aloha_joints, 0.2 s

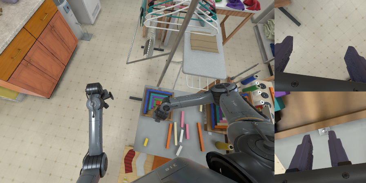R joints 38 46 -98 100 -45 -41 -12, 253 -220 953, 0 0 -100, -63 -78 0, 30. L joints 16 -5 -18 87 3 -104 16, 502 99 1129, 0 0 -100, 0 100 0, 94. Torso joints 756. Base. Camera 211 -23 1864, 33 -15 -93, -41 -91 0
[0.277, -0.080, -0.312, 1.519, 0.046, -1.808, 0.277, 1.00, 0.667, 0.799, -1.703, 1.742, -0.786, -0.709, -0.202, 0.32, 0.756, 0.000, 0.000, 0.000]

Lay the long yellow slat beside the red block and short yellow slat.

[0.276, -0.080, -0.312, 1.520, 0.046, -1.808, 0.277, 1.00, 0.617, 0.702, -1.733, 1.788, -0.807, -0.836, -0.054, 0.32, 0.756, 0.000, 0.000, 0.000]
